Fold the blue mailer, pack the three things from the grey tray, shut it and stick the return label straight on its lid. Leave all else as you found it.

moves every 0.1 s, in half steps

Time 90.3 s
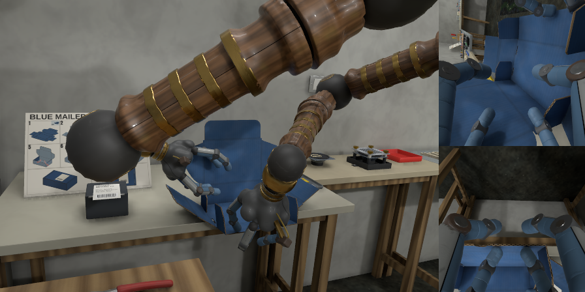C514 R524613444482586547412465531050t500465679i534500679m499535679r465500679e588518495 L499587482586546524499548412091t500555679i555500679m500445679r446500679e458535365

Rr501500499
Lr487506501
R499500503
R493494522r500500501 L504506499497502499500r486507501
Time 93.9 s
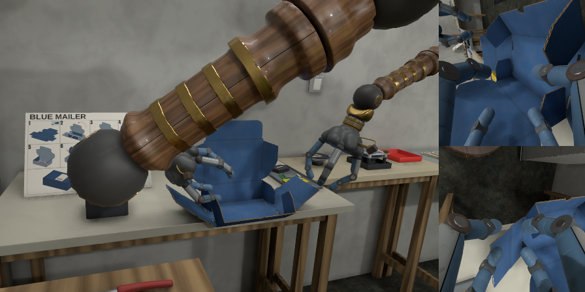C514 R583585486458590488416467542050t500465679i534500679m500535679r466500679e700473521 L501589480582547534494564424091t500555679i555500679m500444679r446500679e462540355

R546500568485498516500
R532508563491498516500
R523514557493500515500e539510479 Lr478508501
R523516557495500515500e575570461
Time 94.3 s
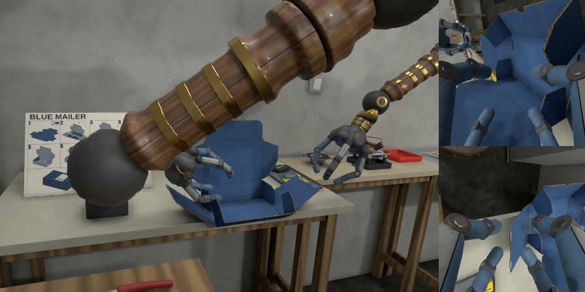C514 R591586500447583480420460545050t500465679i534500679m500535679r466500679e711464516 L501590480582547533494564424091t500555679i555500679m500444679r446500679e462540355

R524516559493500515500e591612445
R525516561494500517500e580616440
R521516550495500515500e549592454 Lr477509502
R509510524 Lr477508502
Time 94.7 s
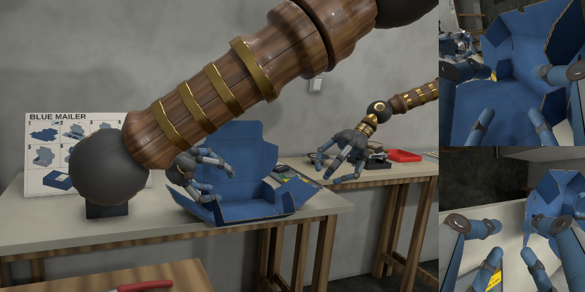C514 R596590512438575476425453547050t500465679i534500679m500535679r466500679e727486504 L501589480581547533494564424091t500555679i555500679m500444679r445500679e462540355

R500500504501500502500
hold
hold
hold
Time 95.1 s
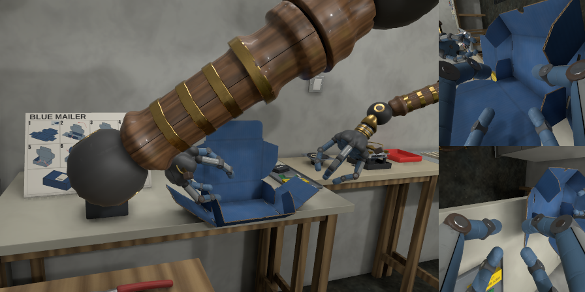C514 R596590513437574476426453547050t500465679i534500679m500535679r466500679e728487503 L501589480582547533494564424091t500555679i555500679m500444679r446500679e461540355

hold
hold
hold
R488494473504500492500e487478516 L498508501494500496500
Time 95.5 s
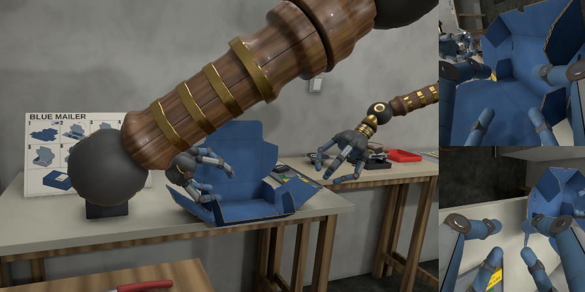C514 R597590513437574476426453547050t500465679i534500679m500535679r466500679e728487503 L501589480582547533494564424091t500555679i555500679m500444679r445500679e461540355

R479488448510500486500e468448533 L497506503490502495500r476508501
R473486439511500483500e437414553 L497506503487502494500e496494525
R473488439511502483500e423408558 L497506503489502493500
R475488439510502486500e436448541 L497508503490502495500r477507501
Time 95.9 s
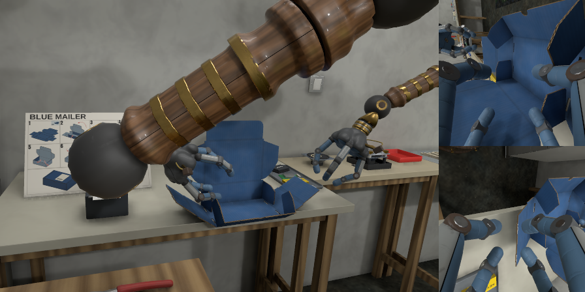C514 R592588502446583482421458544050t500465679i534500679m500535679r466500679e716472513 L500589481583547530494560420091t500555679i555500679m500444679r445501679e461538359

R476488441510500486500 L500506504490502495500
R476490441511500483500 L501504504489502493500
R462490431515502482500 L498502505487502494500
R443498421519504482500 L498504505485502493500m499500500e494482541
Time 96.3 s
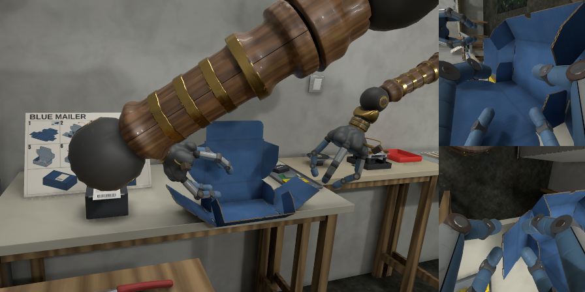C514 R586586488457590490416464541050t500465679i534500679m500535679r466500679e707477518 L500588481584547525494554416091t500555679i555500679m501444679r444501679e459537362

R429502422522506485500 L498502507482504492500r477506502
R422508428524506489500 L496504506483504494500r478506501
R424512434523506492500e342580529 L499506503r479505501
R427514435521504492500e333566517 L503508501494500496500m499501500
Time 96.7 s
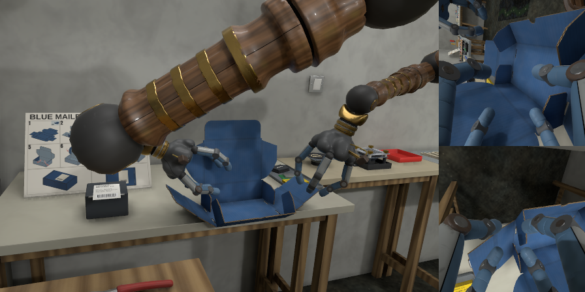C514 R570587473465593507415465539050t500465679i534500679m500535679r466500679e677496526 L499587482586547519494547412091t500555679i555500679m500444679r443501679e457533368

R430514436521504492500e331560503 Lr480506501
R431512440521504492500e331552488
R432512442521504492500e335546474 Lr481506501
R432514442521504492500e339540462
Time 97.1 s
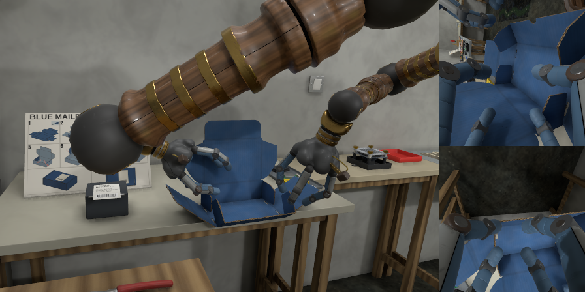C514 R554590461471593522414464536050t500465679i534500679m500535679r466500679e640508524 L499587482587546519494547412090t500555679i555500679m500445679r443500679e457533368

R434516443521504492500e345534451 Lr482506501
R434520443521504494500e356532440 Lm500499499
R435528445524504495500e367536428
R441542451527502498500e379534421 Lr483506501
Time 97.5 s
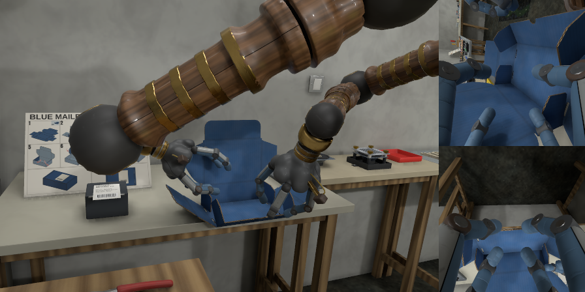C514 R539595449477589538413463533050t500465679i534500679m500535679r466500679e608516511 L499587482587546519494547412090t500555679i555500679m500446678r443500679e457533368

R451556459531502503500e395534417
R455566465532502505500e410538412
R458570468532502505500e424540409 Lr484507501
R464558490524502506500e450528433 Lm499498501
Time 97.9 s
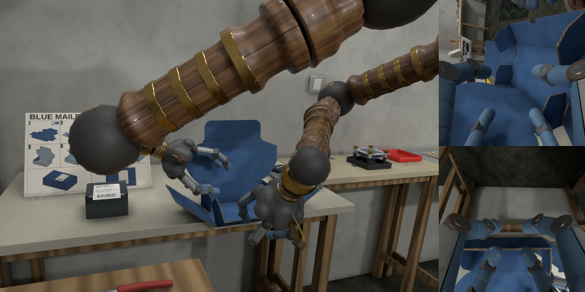C514 R528608442476577559414455525050t500465679i534500679m500535679r466500679e587524491 L499587482587546519494547412090t500555679i555500679m500445678r443500679e457533368

R473536519512500504500
R480508537 Lr485507501
R485482540496498500500
R489470538488500496500 Lr486507501
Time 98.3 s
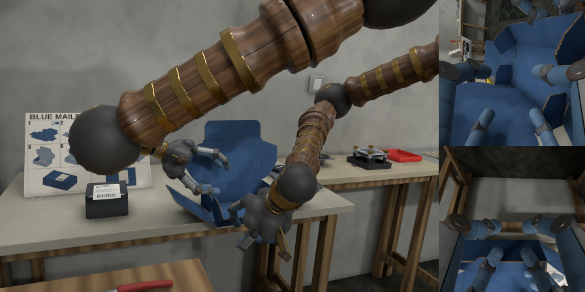C514 R523611447476574563415453523050t500465679i534500679m500535679r466500679e586524490 L499587482587546519494547412092t500555679i555500679m500444679r443500679e457533368

R487468541479500495500e535464555
R487476541474498493500e539466554 Lr486507502
R487486541475500490500r499500499e538476546 Lm500501500
R491496529482500492500m500501500
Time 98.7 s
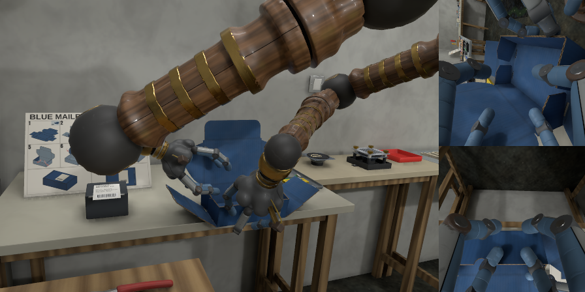C514 R520606455480584550412462530049t500465679i534500679m500534679r466500679e593518500 L499587482587546519494547412092t500555679i555500679m500444679r444500679e457533368

Lr486507501
R500500504 Lr486507501
Rr498500501 Lr487507501
Rm500501501
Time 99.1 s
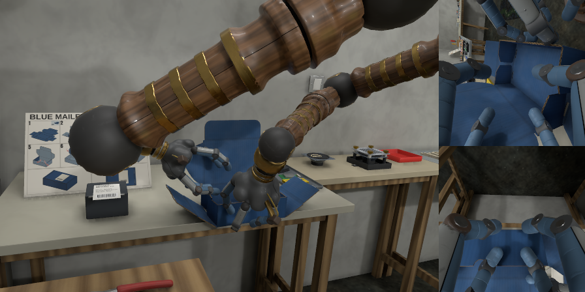C514 R519606457481586547412464531049t500465679i534500679m500534678r465500678e595517502 L499587482587546519494547412091t500555679i555500679m500445679r444500679e457533368

L506510498502500499500
L506512493511500502500
Rr499501501 L507514491517500506500r487507501
Rm500501500 L507514491519498506500
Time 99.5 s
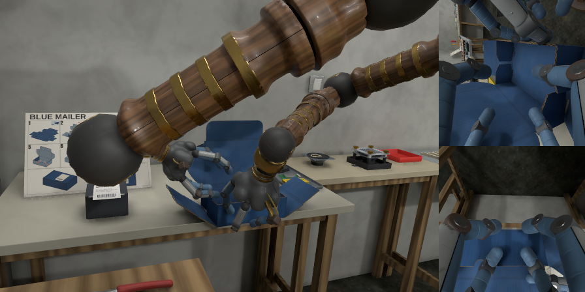C514 R519606457481586547412464531050t500465679i534500679m500535679r465500679e595517502 L500588481585547524492556418091t500555679i555500679m500445679r445501679e459536364

L506514493516498503500
L505512496509496501500
R503502503m500501500 L504510499503496501500e504504492
L507510502502496499500r486506501
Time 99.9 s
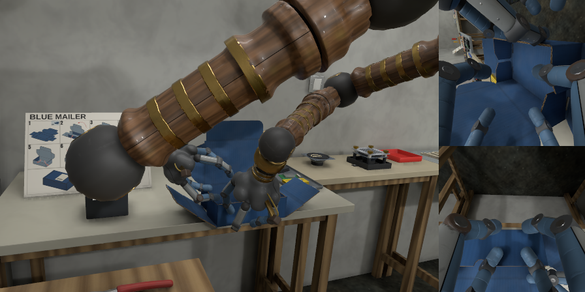C514 R519606457481586547412464531050t500465679i534500679m500535679r465500679e595517502 L500589480583547530493562422091t500555679i555500679m500445679r445501679e461539358

R501500504 L505510502502496499500
L504510500502494499500
R515496494497500499500 L504510500500496500500
R537490480494500500500
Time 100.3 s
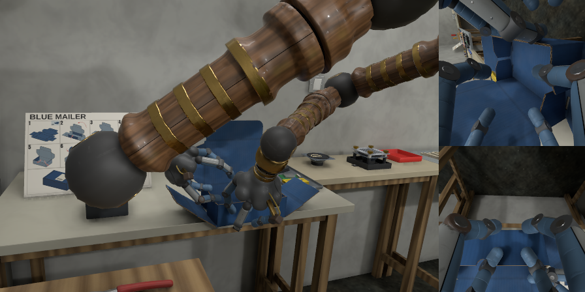C514 R522605456482587546412465531050t500465679i534500679m500535679r465500679e595517503 L501590480582547534494564424090t500555679i555500679m500445679r446500679e462541355

R562480483487498500500e546498532
R585472505481498501500r501500500e582488555
R596466522477498500500m500499500e610480568 Lr485507502
R600466527477498500500e624480565 Lr484507502
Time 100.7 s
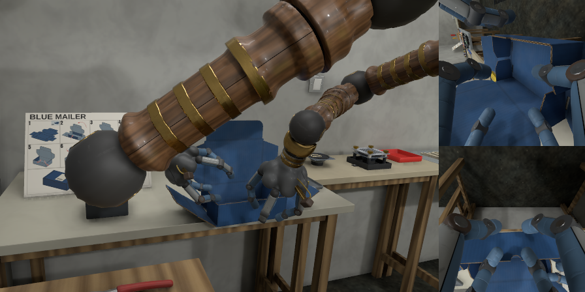C514 R539599457480592533412469534050t500465679i534500679m500535679r465500679e612515513 L501590480581547534494564424090t500555679i555500679m500445679r446500679e462540355

R595468531477496500500e624456563 Lt500501501
R588470536475496503500e632446556
R581472540477498506500e649454545
R573474548477498508500e659460531 Lt500502500
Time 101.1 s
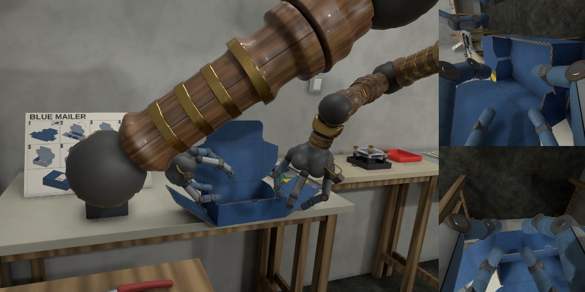C514 R558593464475596516412471537049t500465679i534500679m500534679r466500679e642506525 L501590480581547534494564424090t500554679i555500679m500445679r445500679e462540355

R569476553480496510500e663456519
R567478554481496511500e664452505
R567478554479496512500e661444492
R570478557477496513500e663436478 Lr484507501
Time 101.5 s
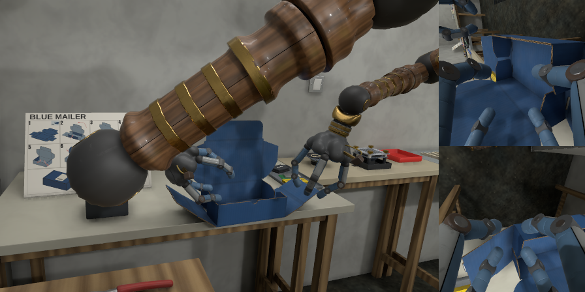C514 R572588476467594500413469539049t500465679i534500679m500534679r466500679e677496526 L501590480581547533494564423090t500555679i555500679m500445679r445500679e462540355

R573478560478496515500e656428466
R573480565478496515500e639418459
R569486571477496517500e614416456 Lt500502500
R560496576480498520500e584424461
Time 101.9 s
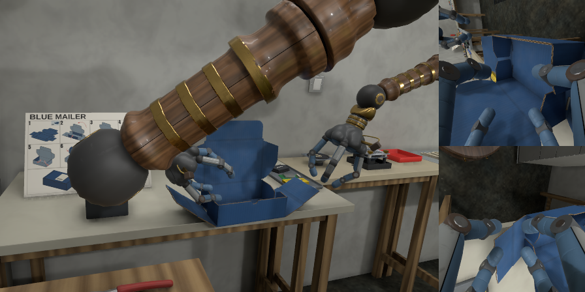C514 R587584490455588484416465542049t500465679i534500679m500534679r466500679e708479517 L501589480581547533494564423090t500555679i555500679m500445679r445500679e462540355

R544508578486498520500e560458467 Le503506509
R533516577490500519500e555512465 Lt500502501
R530520576492500520500e566562452
R530522576492500520500e568598441 Lt500502501
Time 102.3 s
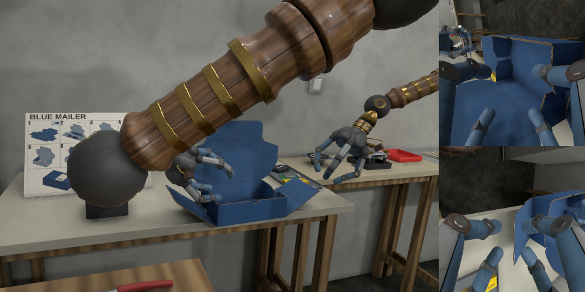C514 R594588507443579478422457545049t500465679i534500679m500534679r466500679e723479508 L501590480581547533494564423090t500555679i555500679m500445679r445500678e462541355

R525520563494500517500e549594448
R512510534498500511500e520550473 Lt500503500r484507502
Lr484507502
hold
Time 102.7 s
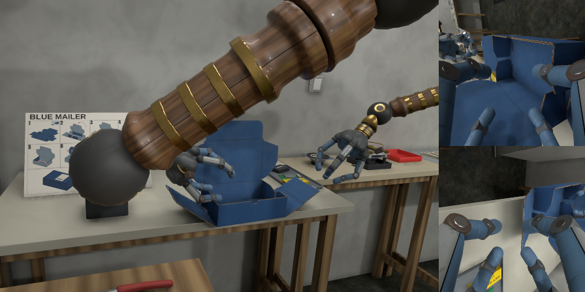C514 R597589514437574476425452546049t500465679i534500679m500534679r466500679e730492501 L501589480581548533494564423091t500556679i555500679m500445679r445500679e462540355

R498498494499500498500
hold
hold
Lt500502501r484507502
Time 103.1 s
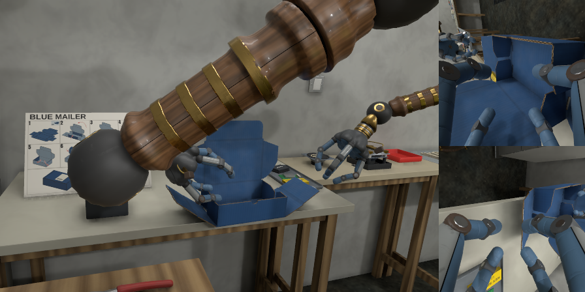C514 R597589513438574475425453547049t500465679i534500679m500534679r466500679e729491501 L501589480581548533494564423091t500556679i555500679m500445679r445500679e462540355

hold
hold
R496510500507500485500t500499500i502500500m500502500r499500500
R490520502512498470500t500494500i507500500m500507500r493500500
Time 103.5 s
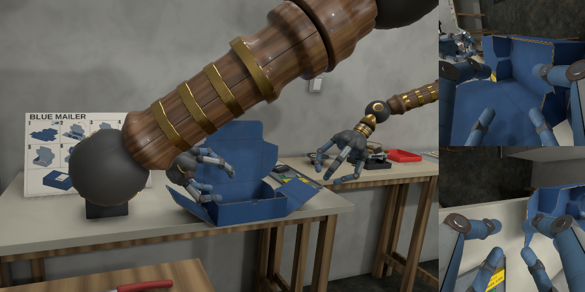C514 R596591514444580478422457545051t500464679i535500679m500535679r465500679e727488504 L501589480581548533494564423091t500556679i555500679m500445679r444500679e462540355

R484522504515498465500t500491500i510500500m500510500r490500500
R485526501515500465500t500492500
R487538500513500467500e392452559
R487554499511500472500e400490548 Lt500502500
